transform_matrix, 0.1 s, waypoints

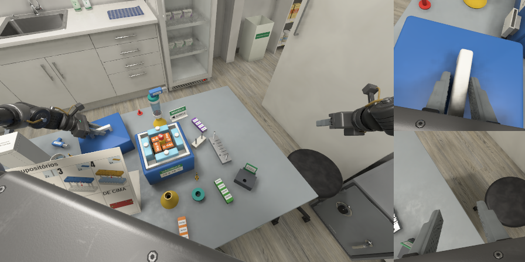R 647 -279 304, 54 20 -81, 35 -94 0, 50. L 467 626 104, 48 -41 -78, -64 -77 0, 27. Base. Head 19 52. Camera 122 25 771, 58 20 -79, 32 -95 0
right matrix: 0.763 0.349 0.544 0.647 0.282 -0.937 0.205 -0.279 0.581 -0.003 -0.814 0.304; gripper: 0.050
left matrix: 0.598 -0.642 0.479 0.467 -0.499 -0.766 -0.405 0.626 0.628 0.003 -0.779 0.104; gripper: 0.027
base: 0.000 0.000 0.000
head: 0.330 0.908

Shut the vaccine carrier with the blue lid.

left matrix: 0.595 -0.644 0.482 0.466 -0.504 -0.765 -0.400 0.627 0.626 -0.005 -0.780 0.104
head: 0.327 0.908
